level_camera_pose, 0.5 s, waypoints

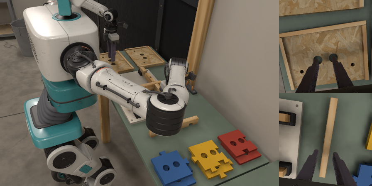R 155 656 686, 0 100 0, 40 0 -92, 40. L -134 674 1240, 0 100 0, 45 0 -89, 37. Base. Camera 707, 3 60 80, 100 -5 0
R539664422500600500540500408040 L466669560500600500545500411037 B500500500

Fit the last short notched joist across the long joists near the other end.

R539672421
